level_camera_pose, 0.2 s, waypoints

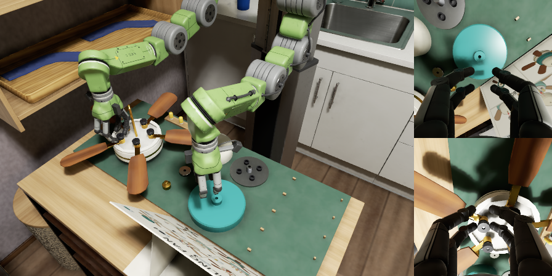R -322 677 738, 0 100 0, 52 0 85, 22, tips 19 -20 146, 18 19 147, -18 20 147, -18 -19 147. L -18 646 497, 0 100 0, 22 0 -98, 31, tips 19 23 146, 18 -23 147, -18 -24 147, -18 23 146. Base. Camera 786, -2 69 72, 100 3 0
R419669434500600500552500585022t500500500i500500500m500500500r500500500 L495662374500600500522500402031t500500500i500500500m500500500r500500500 B500500500

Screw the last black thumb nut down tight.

R419669433500600500538500592032t500496500i500505500m500503499r500494499 Lt500501501
